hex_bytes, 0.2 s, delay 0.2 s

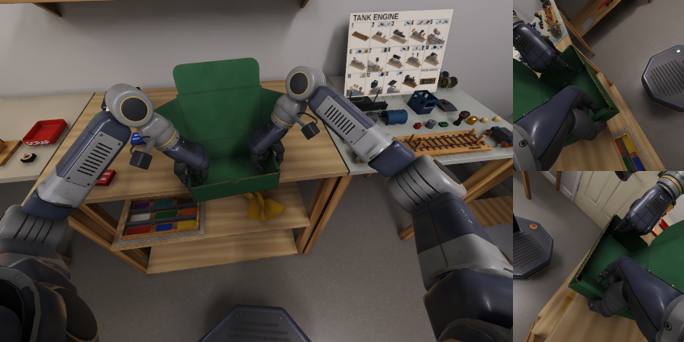R 34 448 395, 17 98 3, -96 17 -22, 20, tips 15 22 124, 15 71 126, 6 43 74, -10 40 66, -21 39 59. L -168 446 332, -24 97 -5, -95 -24 -18, 0, tips 16 -38 123, 16 -56 124, 6 -45 63, -10 -43 56, -22 -42 51. Base. Camera 1312, 0 77 64, 100 0 0

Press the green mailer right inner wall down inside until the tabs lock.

8017CB80B8758007D9DB380181A800800800800800800800800800800800800800800800800800800800FFF800800800800800800800800800800800800800800800800800800
